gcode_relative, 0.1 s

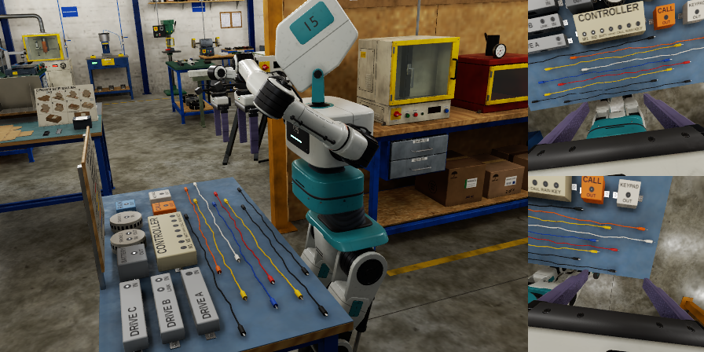R 307 -452 252, 0 4 -100, 2 -100 -4, 128. L 304 -29 324, 0 0 -100, 0 -100 0, 128. Base. Camera 659 1348 720, -26 -90 -34, -95 29 -4

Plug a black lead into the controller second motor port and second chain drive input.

T1 G91 G1 X3.9 Y4.6 Z-9.8 A2.6 B0.0 C1.5 S128.0
